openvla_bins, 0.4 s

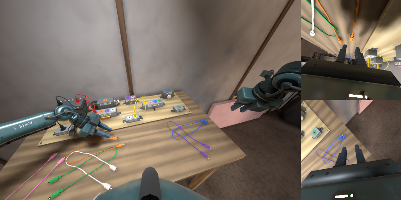R 383 37 437, 11 46 88, 97 16 -20, 26. L -217 170 519, 67 55 49, -6 -62 78, 26. Base. Head 0 38. Camera 513, 0 -79 -62

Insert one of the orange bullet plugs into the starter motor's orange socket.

128 128 128 128 128 128 60 133 137 135 128 128 120 61 128 128 128 128 128
